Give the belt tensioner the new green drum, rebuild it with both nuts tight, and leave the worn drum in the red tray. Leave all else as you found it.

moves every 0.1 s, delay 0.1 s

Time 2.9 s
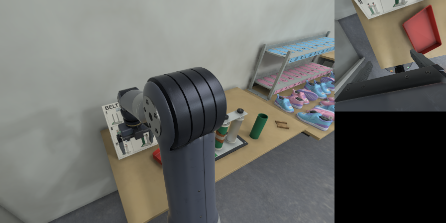C537 R472636361499600500587501550110e508537295 E470537

hold
R501495500
R501488500
R501477500500500499500
R501465499
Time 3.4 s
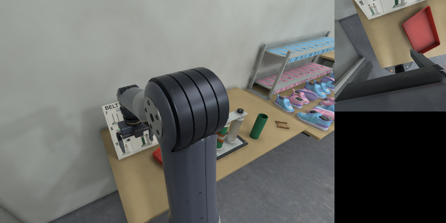C537 R472631361500600500587500550110e509536293 E470537

R501464499
R501475499
R501486500
R500494500
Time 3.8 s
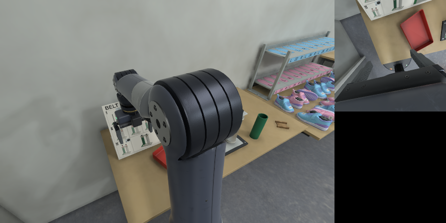C537 R470616365500600500587500550110e509531294 E470537

hold
hold
hold
B500498500
B499492500
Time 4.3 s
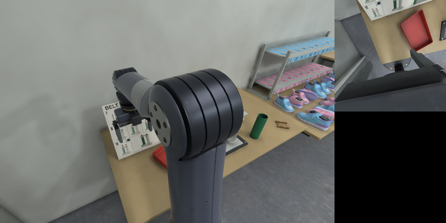C537 R472619361500600500587500550110e511535289 E470537

B497483499
B495474499
B494466499
B494460498
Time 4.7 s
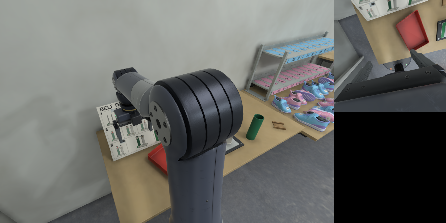C537 R474617365500600500587500549110e513533294 E470537

B493453498
B492446498
B490441498
B489438497
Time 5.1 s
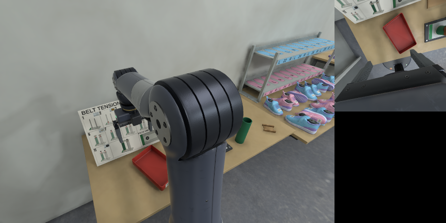C537 R477616368500600500587500549110e515532296 E470537

B489434497
B489432497
R501500500 B489430497
B489431497
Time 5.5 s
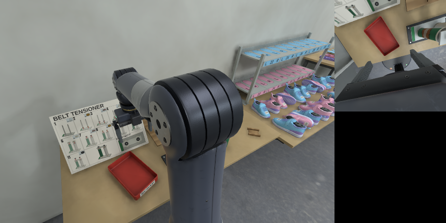C538 R482618363500600500587500549110e520534292 E470537

B489432497
B489432497
B490437497
B490440498
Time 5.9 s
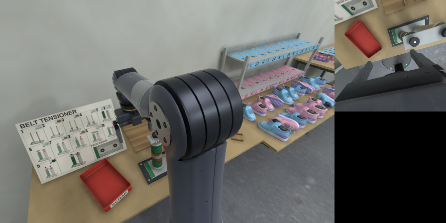C537 R475617362500600500586500550110e515533290 E470537

B491444498
B492451498
B493456498
B494462498
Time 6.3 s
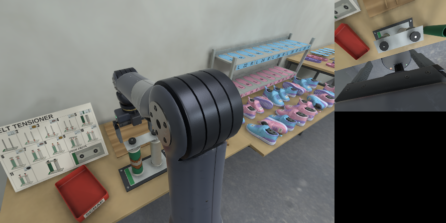C537 R472622363500600500587500549110e511538291 E470537

B495471499
B497480499
B498487499
hold
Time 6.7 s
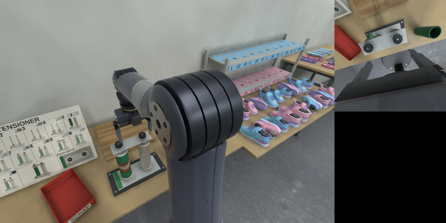C538 R470618363500600500587500549110e508534291 E470537

hold
hold
hold
hold
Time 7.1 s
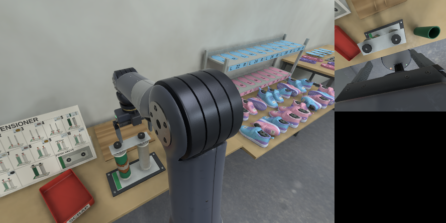C538 R469619366500600500587500550110e508535295 E470537

E503502
E521513
E549531
E574546
E581550
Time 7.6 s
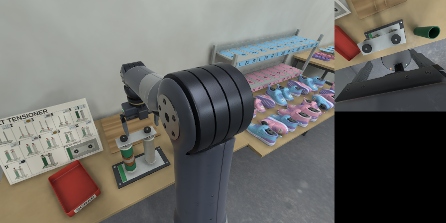C539 R476617364500600500589500546110e512533291 E477542

E563539
hold
hold
hold
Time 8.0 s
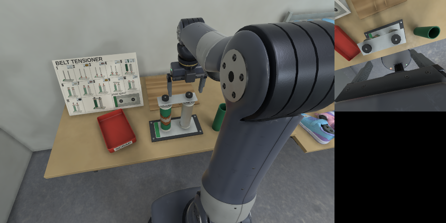C549 R519610371500600500598500520110e534525291 E491551

hold
hold
hold
R501500500500501500460
R502500501500506500460
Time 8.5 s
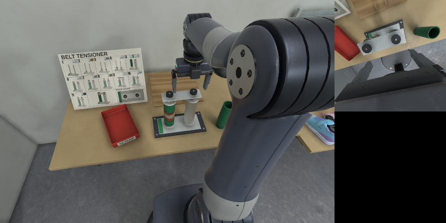C551 R520613367500600500599500513108e529528286 E492551

R504500503500513500460
R506501506500524500460
R507502508501536500460
R508502509501544500500
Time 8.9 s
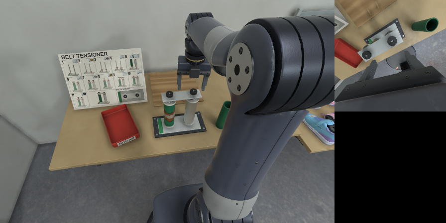C551 R525611369500600500598500478072e532527288 E492551

R508501509501547500500
R508502509500548500500
R508503509500548500500
R507504509501546500500
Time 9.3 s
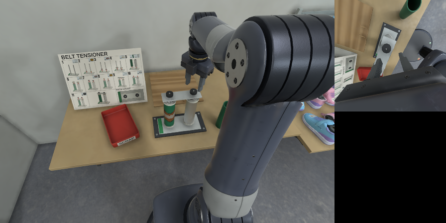C551 R528612373500600500560500420050e533528292 E492551

R507505507501541500500
R505505505500530500500
R503504503500519500500
R501503501
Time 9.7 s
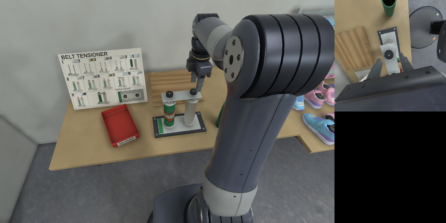C551 R528617377500600500516500401050e531531295 E492551

R501501499500502500500
hold
R500499499
hold
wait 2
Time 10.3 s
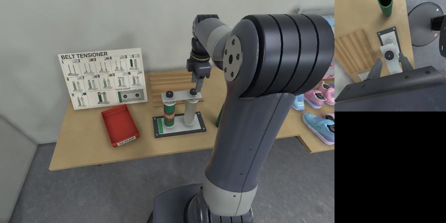C551 R528617376500600500514500401050e531531296 E492551

hold
hold
hold
R501499499
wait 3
R498505501501500500494
R496510502
R497517502
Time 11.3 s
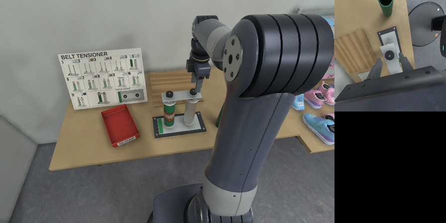C551 R527619377500600500514500401044e530531296 E492551

R499521501
R500519500
R500512499
R501506499
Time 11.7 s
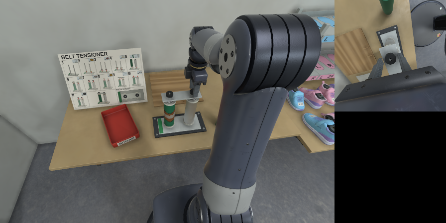C551 R527627377500600500514500401044e530532299 E492551

hold
hold
R500499499500500500476
hold
